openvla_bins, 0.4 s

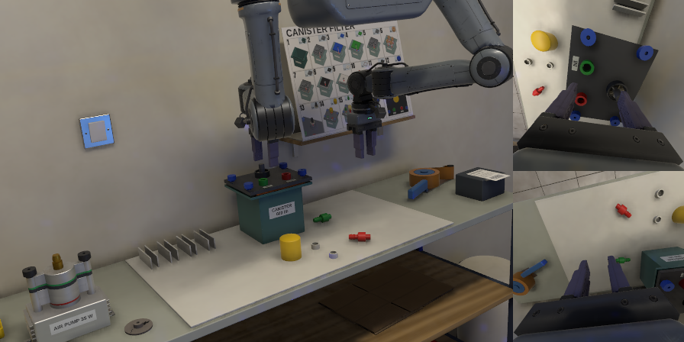R 326 -56 1607, 9 96 27, -85 22 -48, 34. L 27 -35 1608, 7 95 31, -53 -23 82, 74. Base. Camera 651, -9 -96 -27

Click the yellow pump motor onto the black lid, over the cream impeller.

128 128 128 128 128 128 94 150 163 64 133 127 128 223 128 128 128
